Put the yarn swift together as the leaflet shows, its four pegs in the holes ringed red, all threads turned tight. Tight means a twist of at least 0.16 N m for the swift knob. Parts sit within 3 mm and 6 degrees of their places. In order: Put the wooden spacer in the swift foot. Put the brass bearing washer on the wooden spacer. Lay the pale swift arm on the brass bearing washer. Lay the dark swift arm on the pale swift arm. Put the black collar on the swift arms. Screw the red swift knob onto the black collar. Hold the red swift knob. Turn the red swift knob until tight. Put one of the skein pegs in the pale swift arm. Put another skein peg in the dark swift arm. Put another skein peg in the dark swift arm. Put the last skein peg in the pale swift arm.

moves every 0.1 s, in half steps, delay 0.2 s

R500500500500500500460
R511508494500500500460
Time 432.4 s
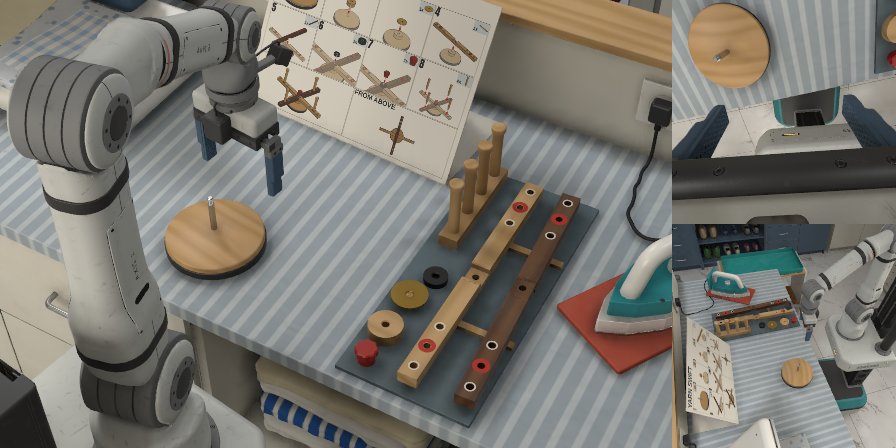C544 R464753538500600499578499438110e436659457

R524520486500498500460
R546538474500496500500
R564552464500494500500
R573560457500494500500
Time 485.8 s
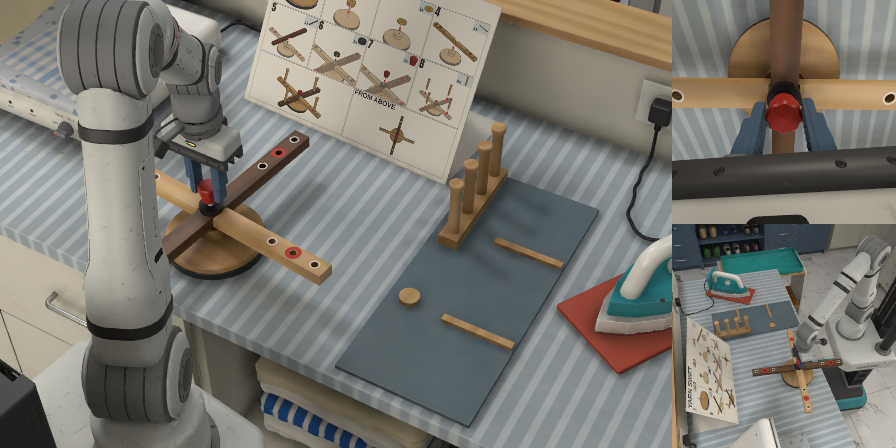C544 R448783560500600500415500552033e440664489

hold
hold
R500508500500546500500
R500508500500592500500
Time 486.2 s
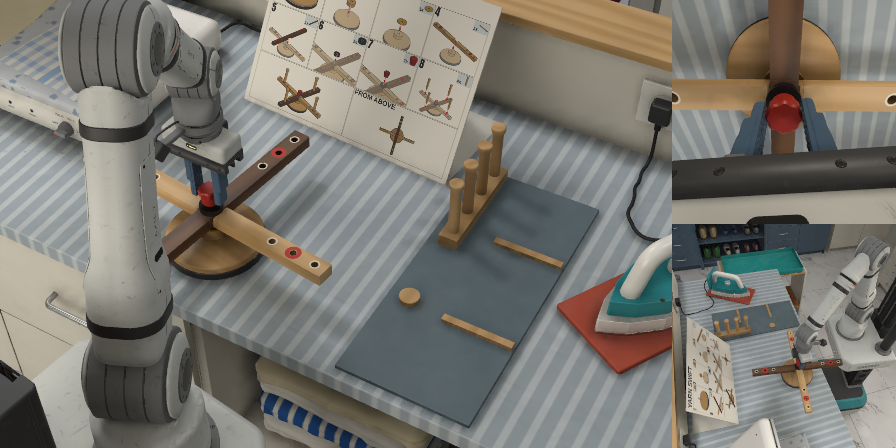C544 R448784560500600500415500552033e441664490

R500508500500612500500
R500508500500614500500
R500508500498616501500
R500508500500616503500
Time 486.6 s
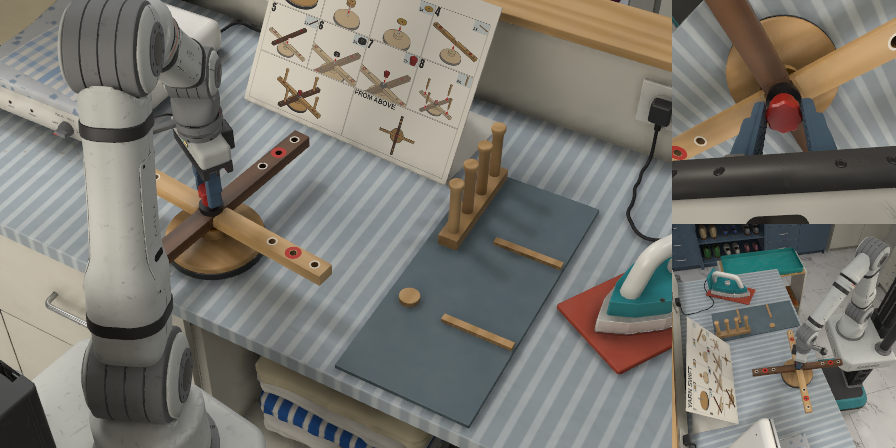C544 R448784560501600500461500592033e440664490

R500508500501616502500
R500508500500616500500
R502508499498616501500
R502508499498616501500
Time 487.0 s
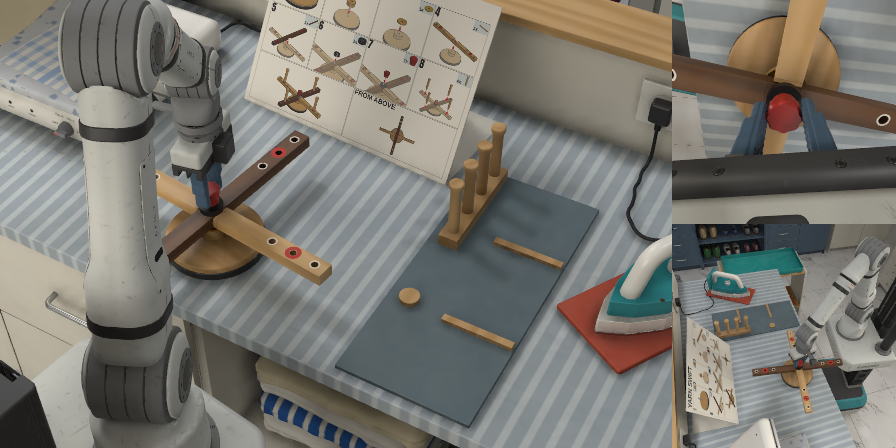C544 R448784560501600500543500590033e440664490

R502508499498616501500
R502508499498616501500
R502508499500616503500
R500508497501616502500
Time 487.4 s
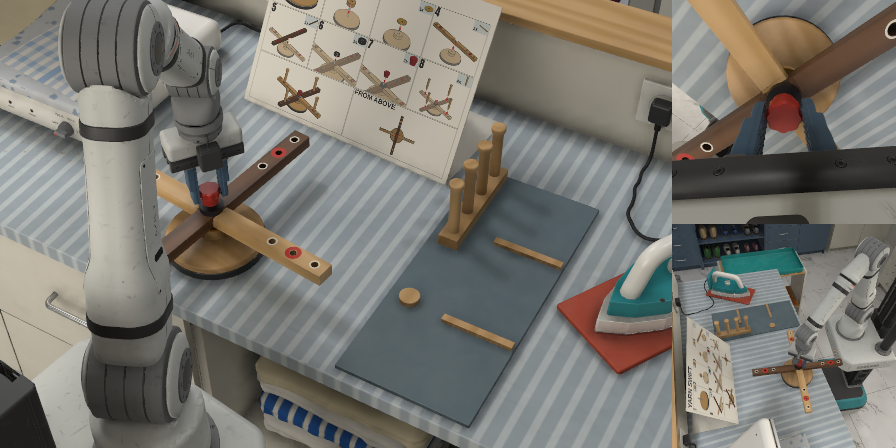C544 R448784560501600500596500529033e441664490

R500508497500616503500
R500508497500616503500
R500508497498616501500
R500508497500616503500
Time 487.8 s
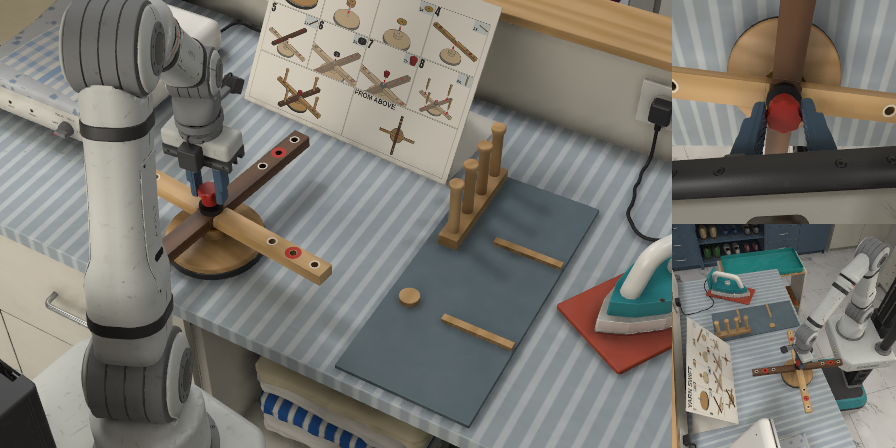C544 R448784560500600500580500440033e441664490

R499508498500616503500
R499508498500616503500
R499508498498616501500
R499508498498616501500
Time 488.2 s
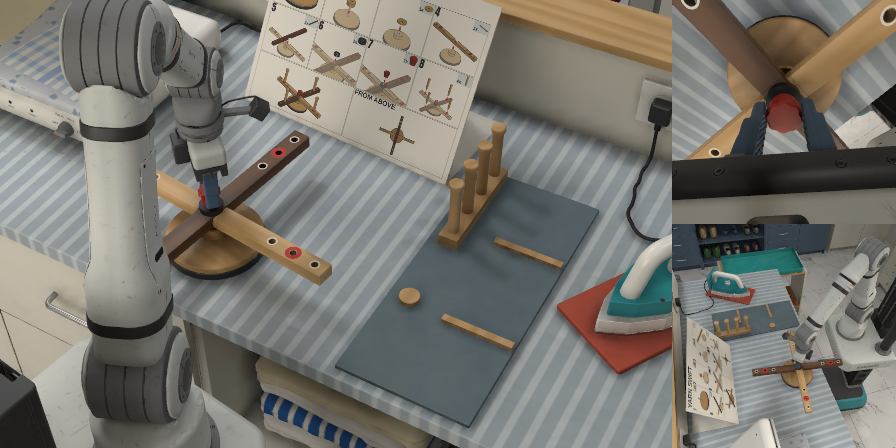C544 R448785560500600500519500402033e441664490

R499508498501616502500
R499508498501616502500
R499508498498616501500
R499508498498608501500
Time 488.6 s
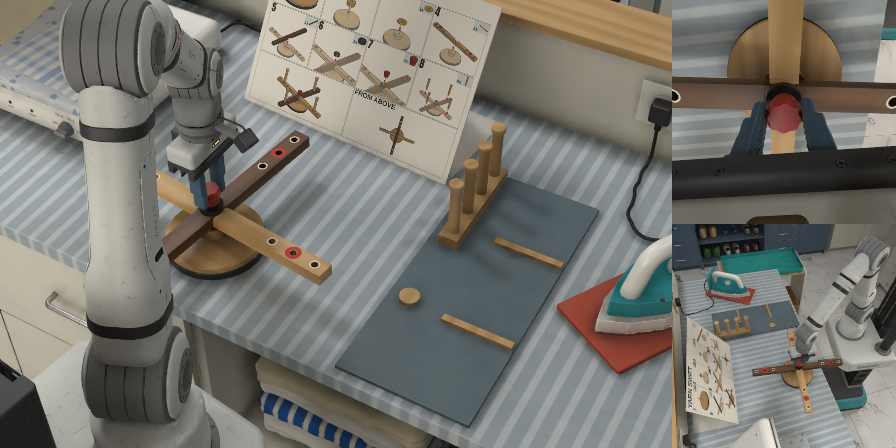C544 R448785560500600501440500420033e441664490

R499508498500568500500
R500506500500526500500
hold
hold
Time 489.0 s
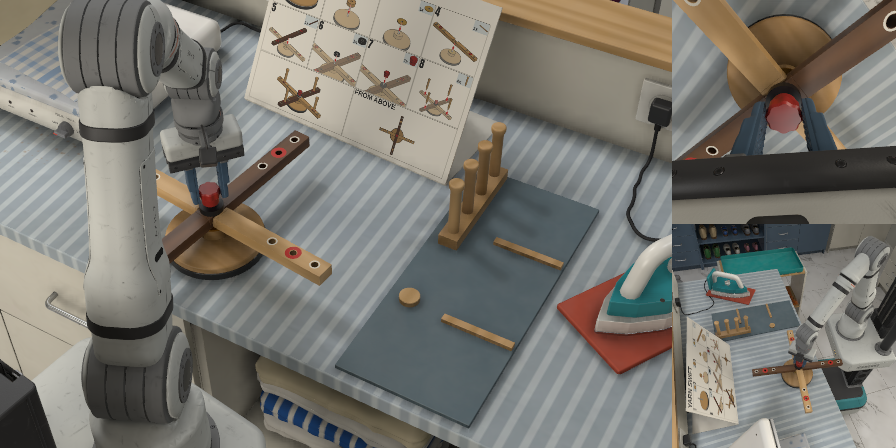C544 R448785560500600501405501469033e440664490

R500508500498502501510
hold
hold
R500506500
R499498498501492502500
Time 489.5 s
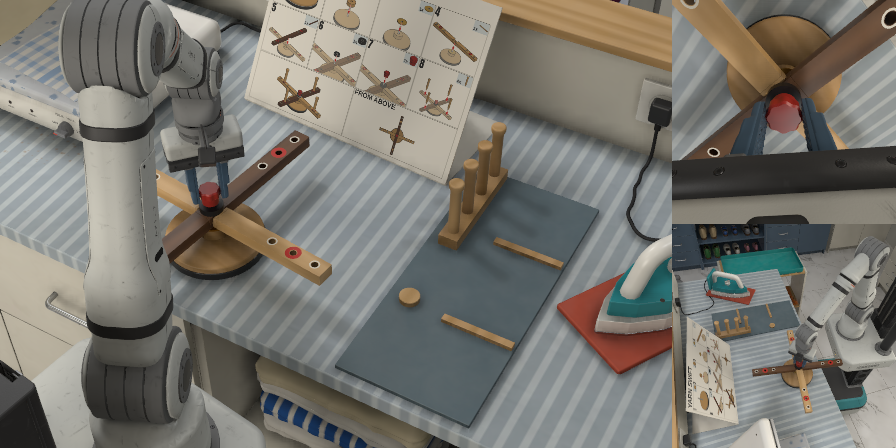C544 R448785560500600500405500470035e441664490

R499496498500454500500
R500498500502412499500
R501498502502390499500
R500496500500386500500
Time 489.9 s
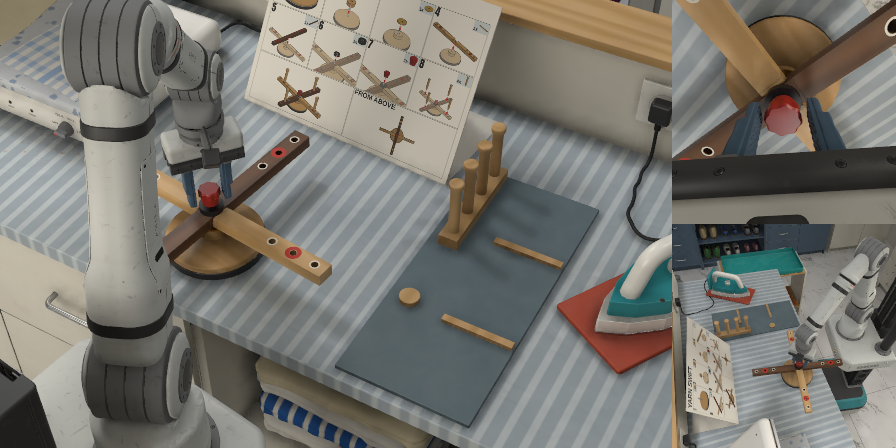C544 R448785559500600500409500458043e441665490

R500496500500386500500
R500498500500386500500
R500500500500386500500
R500500500500386500500
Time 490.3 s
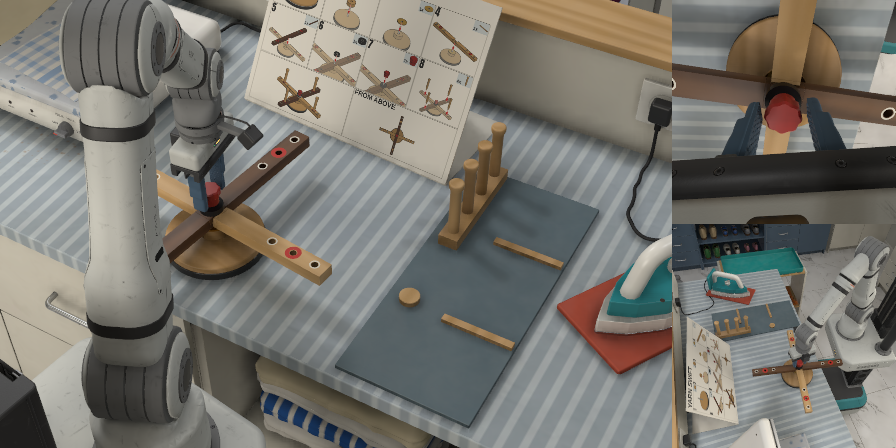C544 R448785560499600500469500405043e441664490

R500500500500386497500
R500500500502386499500
R499500498500386500500
R500500500499386498500
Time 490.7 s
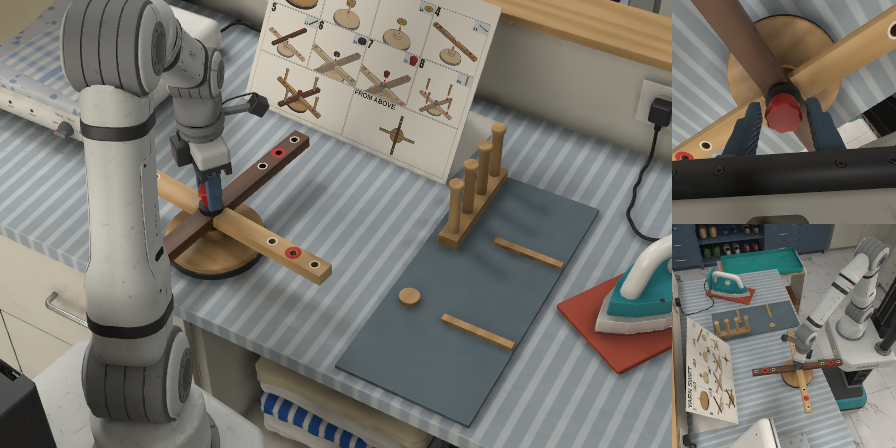C544 R448785560500600500559500419043e441664490

R500500500499386498500
R500500500500386500500
R500500500500386500500
R500500500500386500500
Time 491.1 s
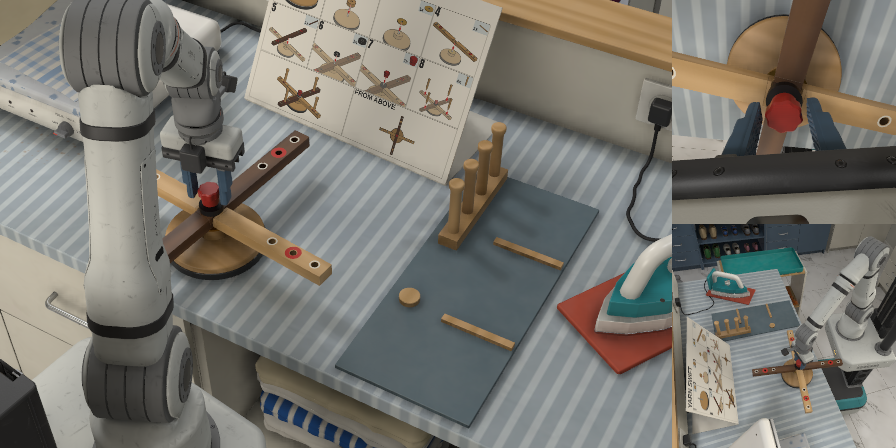C544 R448785560500600499598500479043e441665490

R500500500500386500500
R500500500502386499500
R500500500502386499500
R500498500500386500500
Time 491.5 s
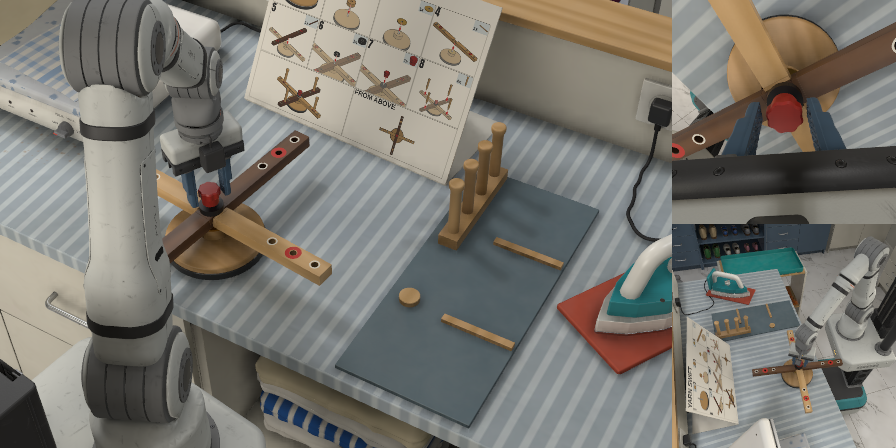C544 R448785560500600499581500558043e441665490

R500498500500386500500
R502500499502386499500
R500500500502386499500
R500500500500388500500
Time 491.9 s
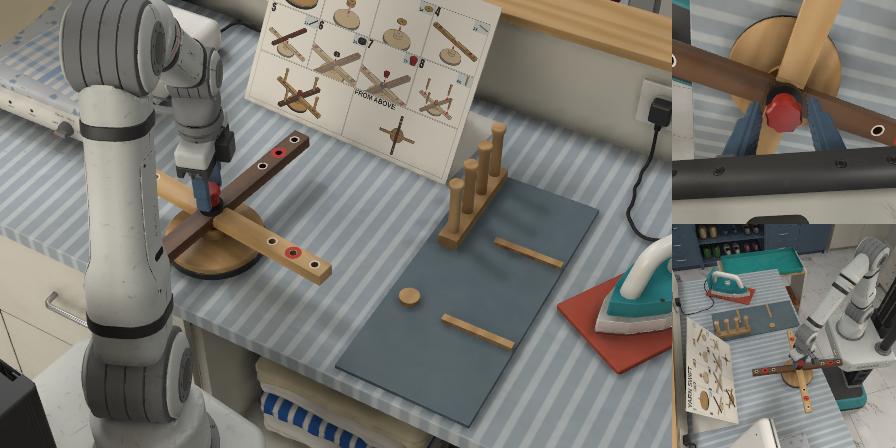C544 R448785560500600500501500600043e441664490

R500500500499388498500
R500500500502394499500
R500500500500432500500
R500500500500474500500
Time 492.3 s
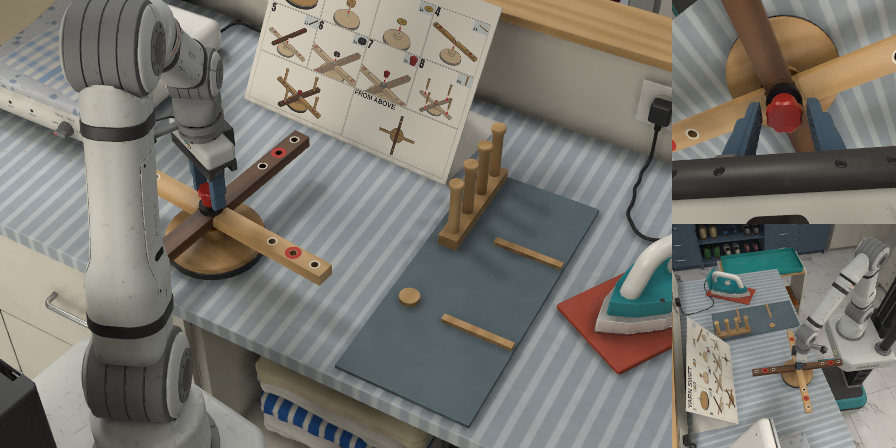C544 R448785560500600500434500575043e441664490

R500500500
hold
hold
hold
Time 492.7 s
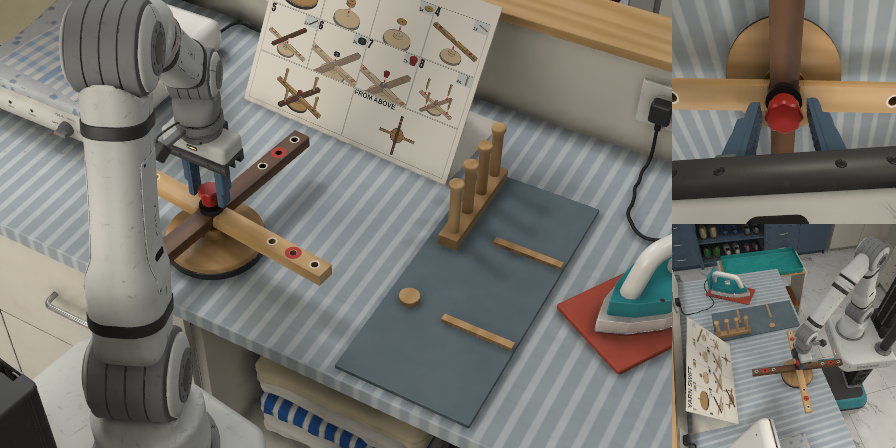C544 R448785560500600500414500552043e441664490

R500500500500500500460
R500500500500500500460
R500500500500500500460
hold
R500498500500500500466
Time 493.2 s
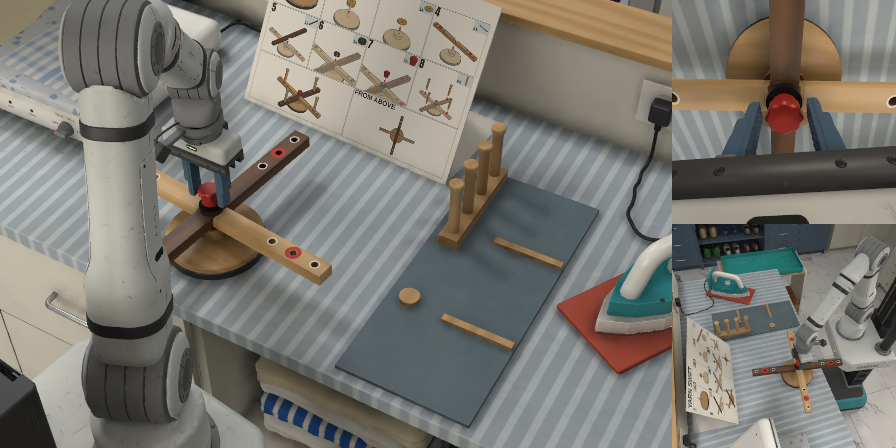C544 R448785560500600500415500552038e441664490

hold
R500498500500526500500
R500498500500570500500
R500498500500602500500
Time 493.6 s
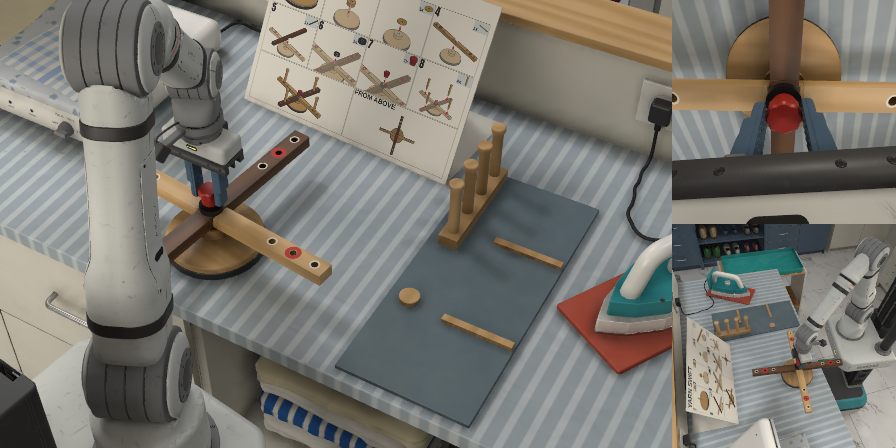C544 R448785560500600500415500553033e441664490

R500500500500612500500
R500500500500614500500
R502500499501614502500
R502500499501614502500
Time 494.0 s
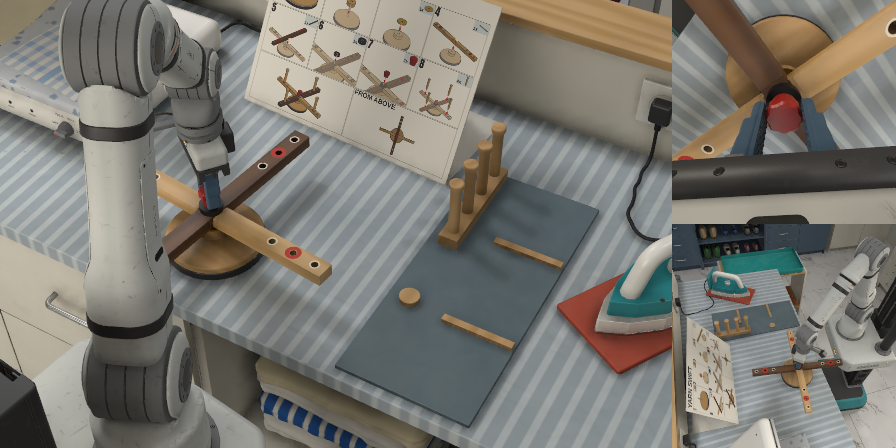C544 R448785560501600500472500596033e440664490

R502500499501614502500
R502500499501614502500
R500500497500614500500
R500500497498614501500
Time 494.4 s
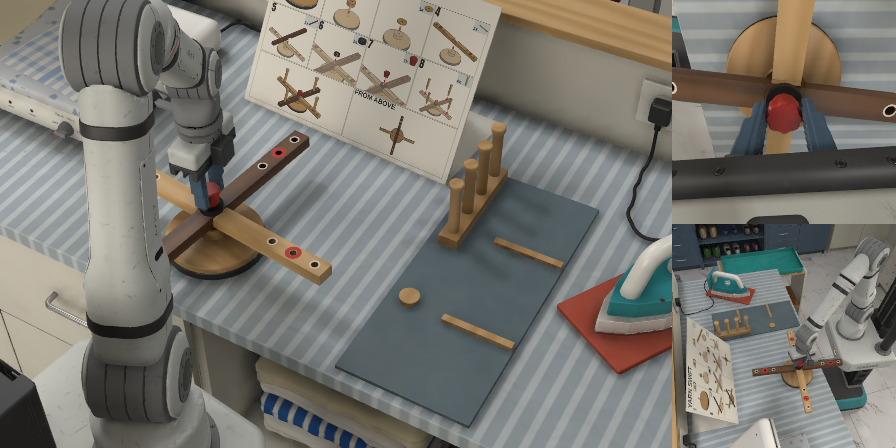C544 R448785560501600500553500585033e440664490

R500500497500614503500
R500500497500614500500
R500500497498614501500
R499500498500614503500
